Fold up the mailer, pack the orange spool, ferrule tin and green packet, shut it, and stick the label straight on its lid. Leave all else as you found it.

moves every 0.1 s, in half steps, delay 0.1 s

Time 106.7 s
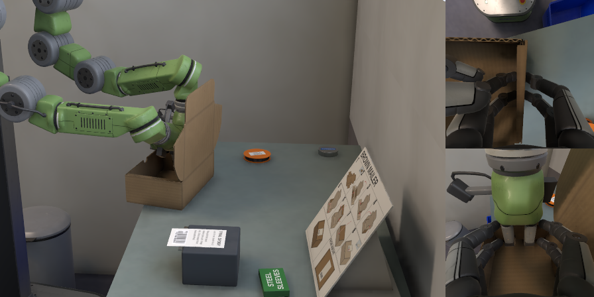C521 R473657677529551581594500466062t518460646i518538646m482538647r482462646e380615642 L477674689500600500533500594005t518511645i518490645m482490644r482511644e411622727

R450480370477482494500t500505500i500498500
R451494366471478491500i500494499m500493499r500506499 L501500498
R453502369468474489500t500501500i500499500m500499500r500501500 L512500489500492500500
R449506374468468487500t500501500m500501500 L524498478500480500500
R448508382468462487500 L542498463500466500500
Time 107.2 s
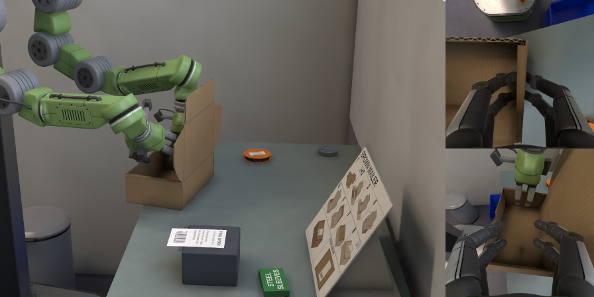C521 R461652645522566572597487481051t518466646i518532646m482531646r482468646e379609636 L478674688500600500531500595005t518512645i518491645m482490644r482511644e412622726

R448512390467458485500 L548498455500458500500
R447516398466452482500 L536498468501470498500
R446520409466446482500 L513498487
R444520414466442481500
R443520418466440481500
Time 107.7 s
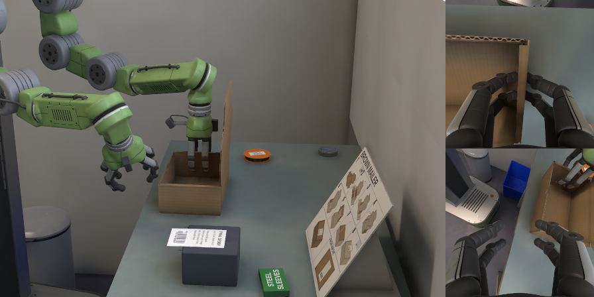C521 R448657617508582557593474524052t518466647i518534646m482534646r482467646e381607629 L487674680500600501508499600005t518512645i518491645m482490645r482511644e421618720

R443522418464440480500
R443524418464440480500
R443524418466440481500
R443522418466440481500
R443524418466440481500
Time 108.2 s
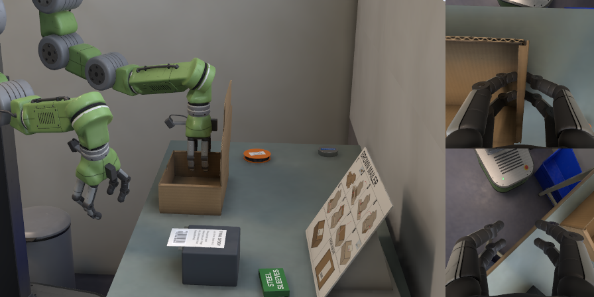C521 R434663595501594533562474574052t518466647i518534646m482534646r482467646e378614627 L487674680500600500508500600005t518512645i518491645m482490645r482511644e421618720

R445522423468444483500e475552506 Le503498499
R463514452478464489500
R485504482489484496500
hold
hold
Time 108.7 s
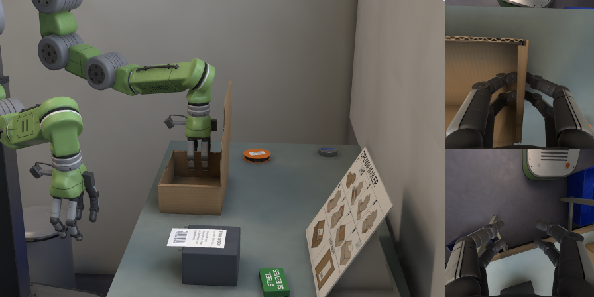C521 R424667579504599514528486595052t518466647i518534646m482534646r482467646e373624628 L487674680500600500508500600005t518512645i518490645m482490645r482511644e421618720

R497500501
L499498502
Lt500497499i500505498m500505498r500495498
Lt500499500i500501500m500501500r500499500
R499498502 Lt500501500i500499500m500499500r500501500
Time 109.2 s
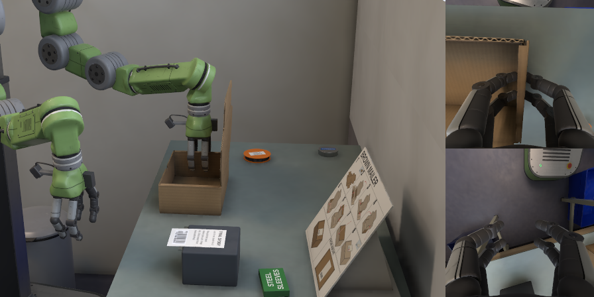C521 R424667579504599513528486595052t518466647i518534646m482534646r482467646e373625628 L487674680500600500508500600006t518512645i518490645m482489645r482512645e421618720

Lt500502500i500498500m500498500r500501500
Lt500502500i500498500m500498500r500502500
Lt500503500i500497500m500497500r500503500
Lt500509501i500490501m500490501r500510501
Lt500514501i500484501m500484501r500515501
Lt500512501i500486501r500513501
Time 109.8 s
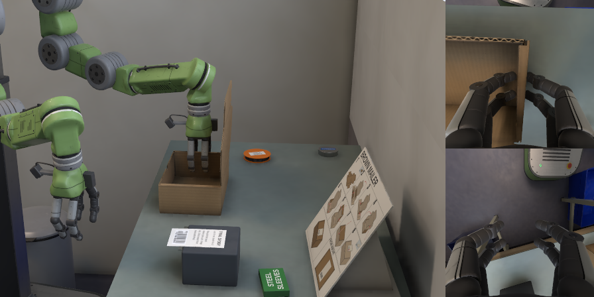C521 R424667579504599513528486595052t518466647i518534646m482534646r482467646e373625628 L487674680500600500508500600016t518517646i518485645m482485645r482516645e421618720

hold
Lt500503500i500496500m500496500
Li500498500r500502500
L499486502
L499460502
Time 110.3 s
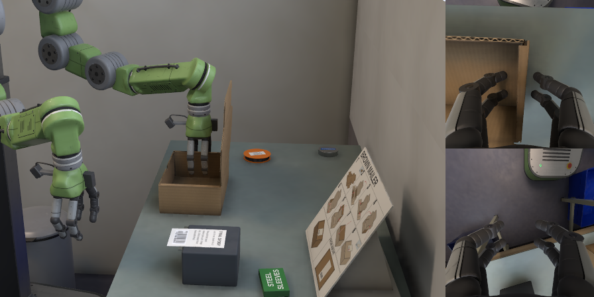C521 R424667579504599513528486595052t518466647i518534646m482534646r482467646e373625628 L487674680500600500508500600043t518530646i518471646m482471646r482529646e421618720

L497454501
L497472503
hold
hold
hold
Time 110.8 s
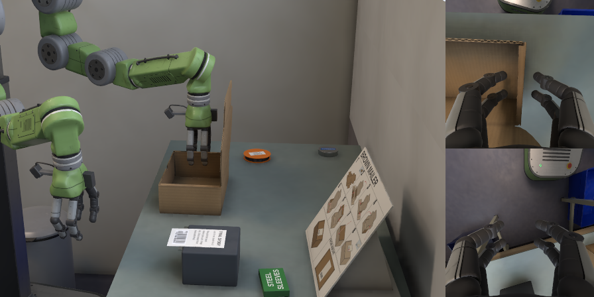C521 R424667579504599513528486595052t518466647i518534646m482534646r482467646e373625628 L487667680500600500508500600043t518530646i518471646m482470646r482530646e421615720

hold
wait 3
R499494502e500492500 L499494502e502498501
R499482502e500480500 L499482502e502486501
R499464502e501468498 L499464502e503472499
R497454503e501462498 L499456504e503462499
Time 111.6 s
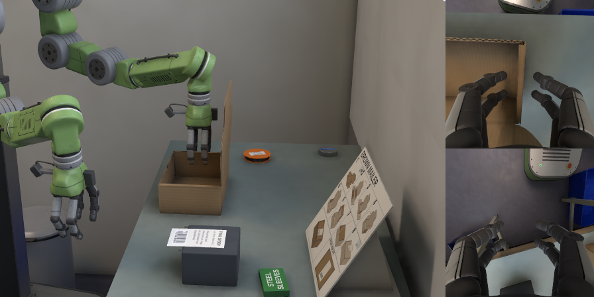C521 R424666579503599513527487595052t518466647i518534646m482534646r482467646e373623628 L487666680500600500508500600043t518530646i518471646m482470646r482530646e421613720

R497454503e501460498 L499456504e503460499
R497460501e501462498 L497460501e503460499
R499462502e503462499 L497462501e503462499
R499460502e501462498 L499460502e503462499
R499462502e501462498 L499462502e503462499
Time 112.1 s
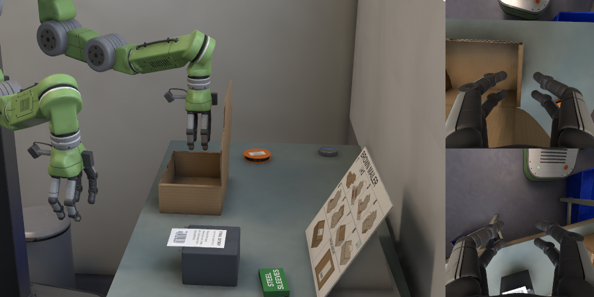C521 R424655579504599513528486595052t518466647i518534646m482534646r482467646e373613628 L487655680500600500508500600043t518530646i518471646m482470646r482530646e421604720

R499470502e501468498 L499468502e500464500
R497484501e500480500 Le500476500
Re500494500
Re500500500 Le500500500
hold
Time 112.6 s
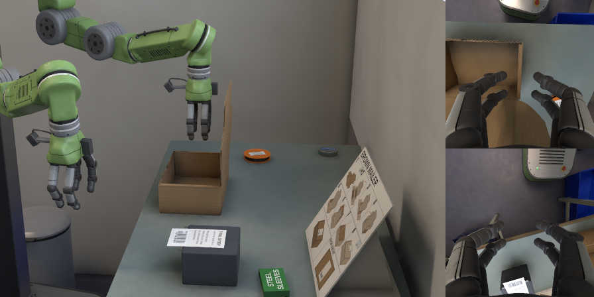C521 R424649579504599513527486595052t518466647i518534646m482534646r482467646e373606628 L487649680500600500508500600043t518530646i518471646m482470646r482530646e421597720

hold
L458498524500474500500t500503500i500496500m500497500r500503500
L417500548500450500500t500509500i500491500m500491500r500509500
L395500562500438500500t500514500i500486500m500486500r500514500
Re503498499 L403498559500442500500t500516500i500483500m500483500r500517500e413512554
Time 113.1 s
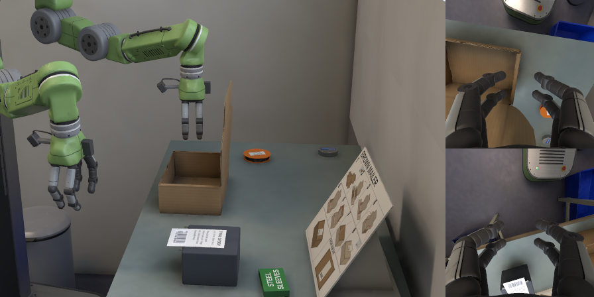C521 R424650579503599513528486595052t518466647i518534646m482534646r482467646e373606628 L479650685500600500491500600050t518533646i518467646m482467646r482533646e413598725

L438500536499462502500t500517500i500482500m500482500r500518500e448510531
L477502513t500517500i500482500m500482500r500518500e484504511
Lm500487500e503498499
hold
R499498502
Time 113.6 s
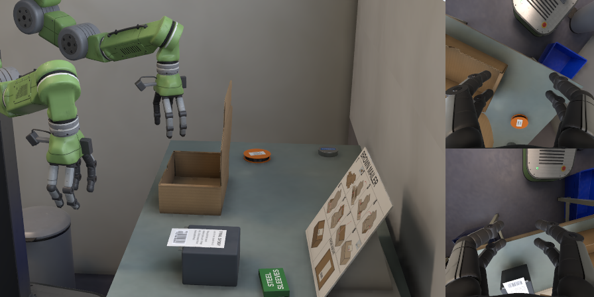C521 R424649579504599513528486595052t518466647i518534646m482534646r482467646e373606628 L466650692500600500464500593101t518559647i518442647m482442647r482558647e401600732

hold
L492496504i500499500
hold
L497500503
hold
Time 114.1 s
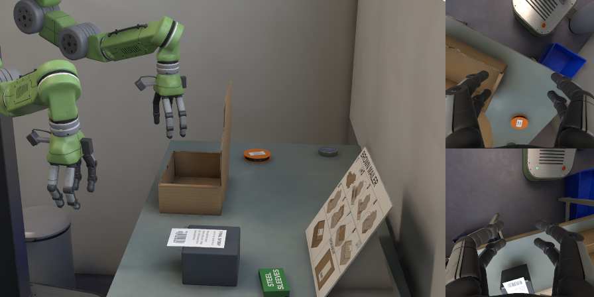C521 R424649579504599513528487595052t518466647i518534646m482534646r482467646e373606628 L466649692500600500464500593106t518561647i518439647m482439647r482560647e401599732

hold
hold
B504497501
B513490504
B526481507
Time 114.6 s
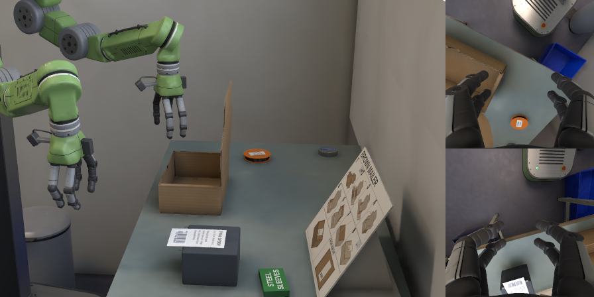C521 R424649579504599513527487595052t518466647i518534646m482534646r482467646e373606628 L466649692500600500464500593106t518561647i518439647m482439647r482560647e401599732

B536474509
B538472510
B531477508
B518487505
hold
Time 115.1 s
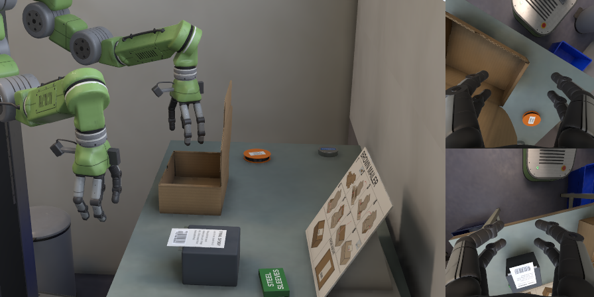C521 R441650564503599514525486596052t518466647i518534646m482534646r482467646e388606613 L480650679499600501462499592106t518561647i518439647m482439647r482560647e413599718

hold
hold
hold
hold
hold
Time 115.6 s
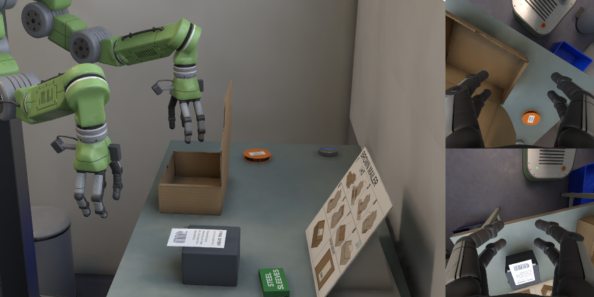C521 R439648567504599513524487596052t518466647i518534646m482534646r482467646e388606612 L478649681500600499461501592106t518561647i518439647m482439647r482560647e413599717

hold
hold
hold
hold
L509504549500474500500e496512511
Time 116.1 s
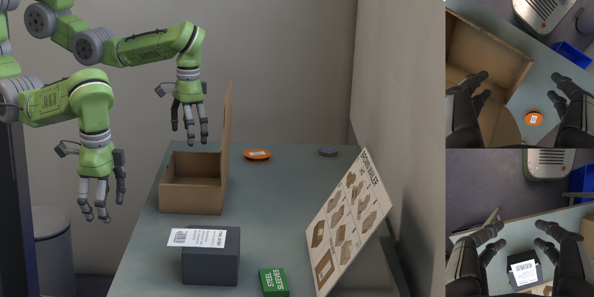C521 R441649565503599513524486596052t518466647i518534646m482534646r482467646e389606612 L480649679500600500461500592106t518561647i518439647m482439647r482560647e413599717

L523510596500446500500e492514525
L530514626500434500500e490510530
L537512632500432500500e500502525
Re500498500 L557512622500432500500e530502516
L582512603503432499500
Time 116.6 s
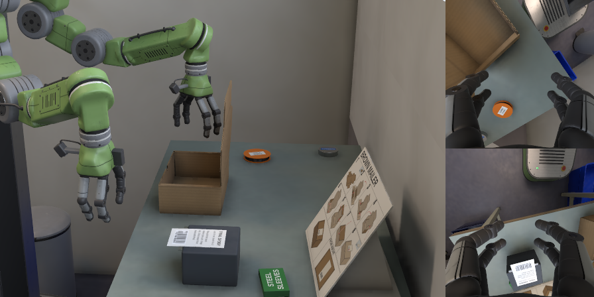C521 R441649565503599513524486596052t518466647i518534646m482534646r482467646e389606612 L485652701500600499427500569106t518561647i518439647m482439647r482560647e412601722

L605512577503434499500
L619512554503434499500
L625510522501432498500
L621512496501434496500
L600522482501444496500
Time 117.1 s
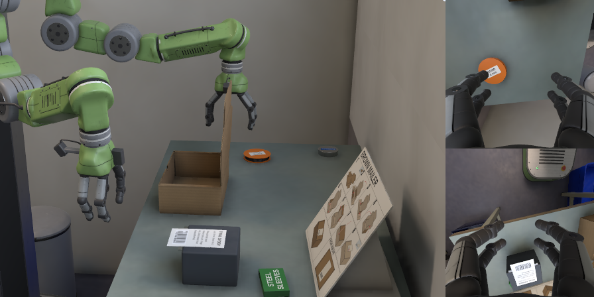C521 R441649565503599513524487596052t518466647i518534646m482534646r482467646e389606612 L512656719498600499401499515106t518561647i518439647m482439647r482560647e436598724

L571538483501458496500
L537560489501476496500
L513574494
L501554498
hold
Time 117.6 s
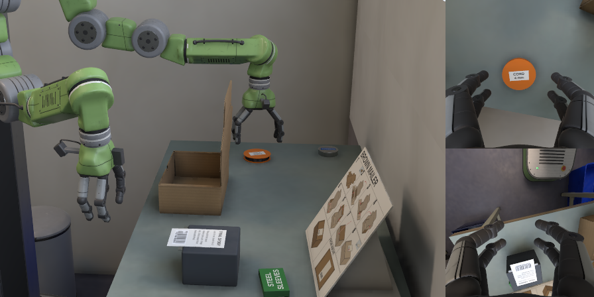C521 R441649565503599513524487596052t518466647i518534646m482534646r482467646e389606612 L528668717499600500401499483106t518561647i518439647m482439647r482560647e452595722

hold
hold
hold
hold
L501500498
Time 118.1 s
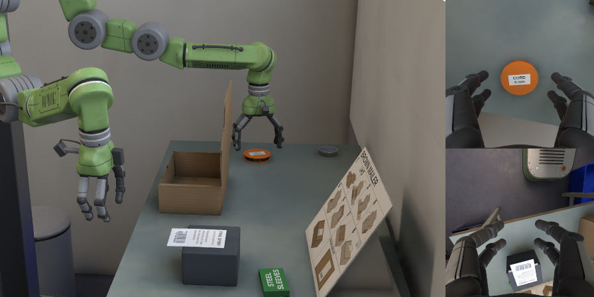C521 R441649565503599513524487596052t518466647i518534646m482534646r482467646e389606612 L528671716500600500401500484106t518561647i518439647m482439647r482560647e452597722

L501500496
hold
hold
hold
L499518504t500496500i500504500m500504500r500496500
L501536504t500490500i500509500m500510500r500490500
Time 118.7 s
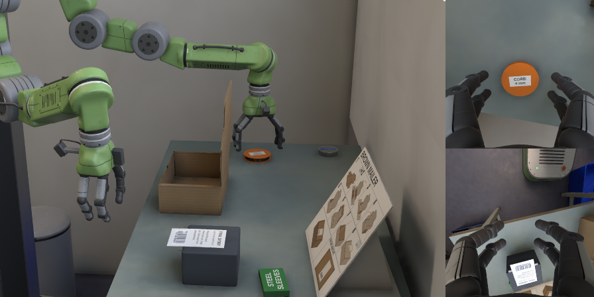C521 R441649565503599513524487596052t518466647i518534646m482534646r482467646e389606612 L528671716500600500401500484106t518561647i518439647m482439647r482560647e452597722

L501538504t500488500i500512500m500512500r500488500
L501524503i500512500m500512500r500488500
L497514501t500495500i500512500m500512500r500488500
Lt500497500i500512500m500512500r500488500
Lt500495500i500511500m500511500r500501500
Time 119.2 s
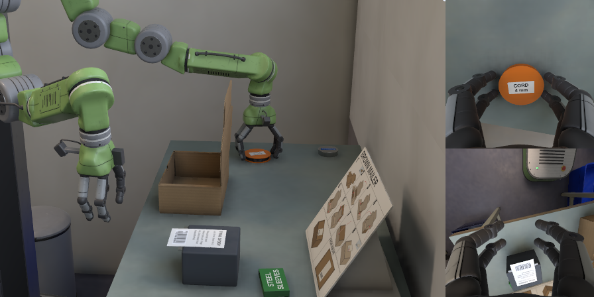C521 R441649565503599513524487596052t518466647i518534646m482534646r482467646e389606612 L529678716500600500401500484078t518548647i518454647m482454647r482546646e453598722

Lt500493500i500505500m500499500r500503500
Lt500491500i500498500m500498500
Lt500501500i500504500m500505500r500494500
Lt500498499i500513498m500515498r500487499
Lt500494499i500522496m500522496r500482498
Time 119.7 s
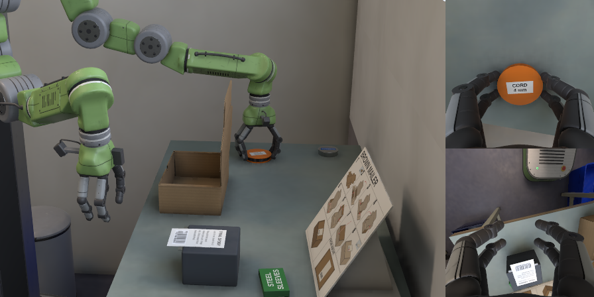C521 R441649565503599513524487596052t518466647i518534646m482534646r482467646e389606612 L529678716500600500401500484067t518542647i518459647m482457647r482546647e453599722

L498494499t500490499m500520497r500481498
L498474499i500516497m500517497r500480498
L497448501m500516498
L497424503
L488416504
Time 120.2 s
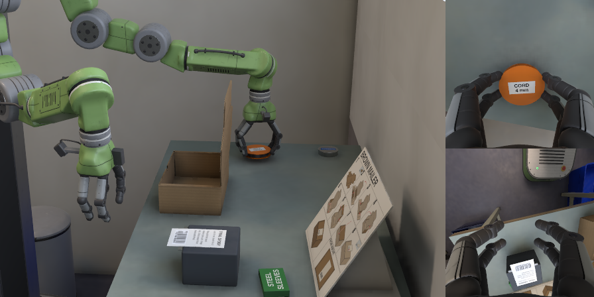C521 R441649565503599513524487596052t518466647i518534646m482534646r482467646e389606612 L529673716500600500401500484064t518544646i518464646m482461646r482546646e452597722

L450434511499504502500e454498506
L407458520499510502500e415524510
L377480523501512504500
L369486514501510504500
L378490479501508511500
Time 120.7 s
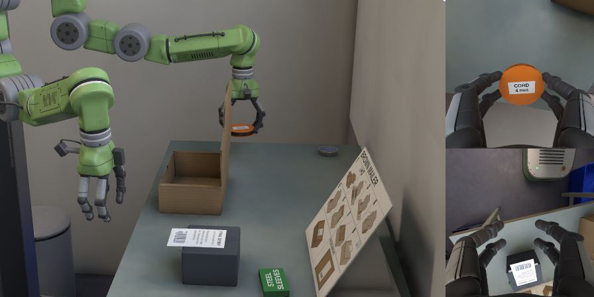C521 R441649565503599513524487596052t518466647i518534646m482534646r482467646e389605612 L513659720500600500401500489064t518544646i518464646m482461646r482546646e436598724

L395486442503508518500
L415480411503510516500e463492479
L434474394503510511500e474502477
L452476383501510504500e488500471
L467480376500512500500e502492467
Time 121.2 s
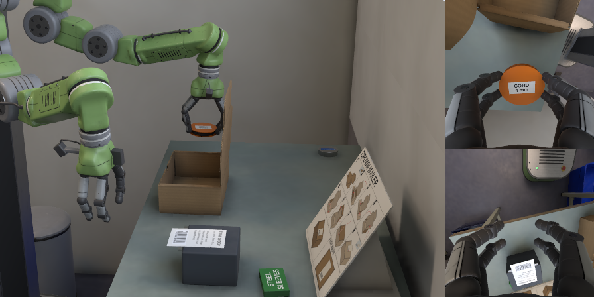C521 R441649565503599513524487596052t518466647i518534646m482534646r482467646e389606612 L488655704492600503400492497064t518544646i518464646m482461646r482546646e419599721

L481488372499514496500e515492461
L494498372496514492500
L505512382494512492500
L510522400492510491500
L507518439
